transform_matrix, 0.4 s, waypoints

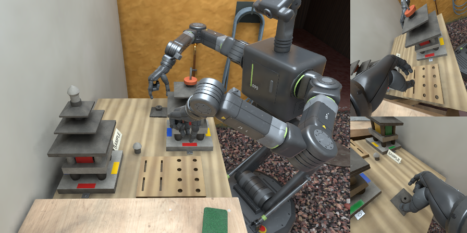R 442 -293 94, 3 34 -94, 99 -11 -1, 42, tips 15 7 125, 15 86 126, 7 44 74, -10 40 66, -21 39 60. L 535 148 197, 0 0 -100, -2 100 0, 20, tips 15 -29 125, 23 -64 125, 7 -64 125, -10 -40 66, -21 -39 59. Base. Camera 857 695 700, -37 -74 -56, -89 45 0
right matrix: 0.106 0.994 0.033 0.442 0.934 -0.110 0.340 -0.293 0.341 -0.005 -0.940 0.094; gripper: 0.042; thumb: 0.015 0.007 0.125; index: 0.015 0.086 0.126; middle: 0.007 0.044 0.074; ring: -0.010 0.040 0.066; little: -0.021 0.039 0.060
left matrix: -1.000 -0.015 0.002 0.535 -0.015 1.000 -0.002 0.148 -0.002 -0.002 -1.000 0.197; gripper: 0.020; thumb: 0.015 -0.029 0.125; index: 0.023 -0.064 0.125; middle: 0.007 -0.064 0.125; ring: -0.010 -0.040 0.066; little: -0.021 -0.039 0.059
base: 0.000 0.000 0.000

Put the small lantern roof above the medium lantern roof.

right matrix: 0.114 0.993 0.037 0.444 0.933 -0.120 0.339 -0.303 0.341 -0.004 -0.940 0.054; thumb: 0.015 0.008 0.125; index: 0.015 0.085 0.126; ring: -0.010 0.040 0.065
left matrix: -1.000 -0.015 0.002 0.535 -0.015 1.000 -0.002 0.148 -0.001 -0.002 -1.000 0.197; thumb: 0.015 -0.029 0.124; middle: 0.007 -0.064 0.126; little: -0.021 -0.039 0.058
base: 0.000 0.001 0.000
